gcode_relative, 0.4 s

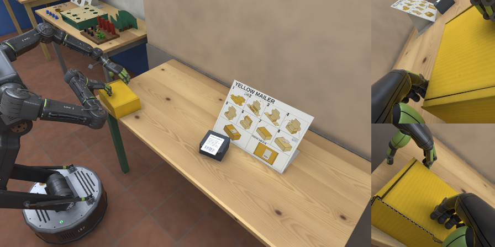R 441 -11 892, 10 -1 -99, 99 -6 10, 64, tips 15 8 124, 21 87 125, 4 88 125, -12 86 122, -28 88 109. L 614 86 859, 17 -19 -97, -39 89 -24, 78, tips 15 0 124, 21 -93 126, 4 -93 126, -13 -94 121, -27 -95 107. Base. Camera 65 -1256 1808, 46 56 -69, 78 -63 0

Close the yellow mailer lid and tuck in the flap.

T1 G91 G1 X-1.6 Y-0.2 Z-4.1 A-0.2 B-0.2 C0.0 S61.3
T1 M100 (index) 0.2 -3.1 -0.1
T1 M100 (middle) -0.1 -2.3 0.9
T2 G91 G1 X-0.4 Y0.0 Z0.3 A0.0 B0.0 C0.0 S77.8
